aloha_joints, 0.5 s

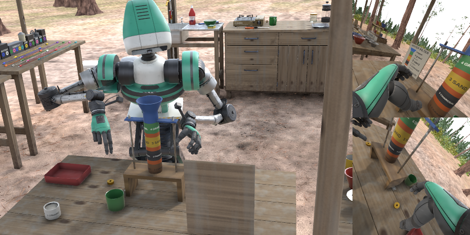R joints 68 63 -56 132 56 -74 43, 471 -149 167, 0 -1 -100, 94 35 0, 84, tips 15 -3 124, 24 96 125, 6 97 125, -10 40 66, -22 39 59. L joints -4 31 -17 138 -34 -50 121, 508 171 173, 80 -48 -36, -57 -79 -23, 74, tips 15 -2 124, 21 -92 125, 4 -91 125, -12 -92 121, -27 -93 108. Torso joints 179. Base. Camera 2027 298 921, -92 -9 -37, -7 100 -6
[-0.072, 0.542, -0.298, 2.414, -0.600, -0.866, 2.104, 0.77, 0.015, -0.002, 0.124, 0.021, -0.092, 0.125, 0.004, -0.091, 0.125, -0.012, -0.092, 0.121, -0.027, -0.093, 0.108, 1.182, 1.107, -0.970, 2.298, 0.976, -1.297, 0.747, 0.88, 0.015, -0.003, 0.124, 0.024, 0.096, 0.125, 0.006, 0.097, 0.125, -0.010, 0.040, 0.066, -0.022, 0.039, 0.059, 0.179, 0.000, 0.000, 0.000]

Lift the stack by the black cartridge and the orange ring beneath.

[-0.063, 0.186, -0.490, 2.285, -1.150, -0.885, 2.484, 0.77, 0.015, -0.002, 0.124, 0.021, -0.092, 0.125, 0.004, -0.091, 0.125, -0.013, -0.092, 0.121, -0.027, -0.093, 0.108, 1.226, 1.130, -0.921, 2.302, 1.113, -1.304, 0.630, 0.88, 0.015, -0.003, 0.124, 0.024, 0.097, 0.125, 0.006, 0.097, 0.125, -0.010, 0.040, 0.065, -0.021, 0.039, 0.059, 0.179, 0.000, 0.000, 0.000]
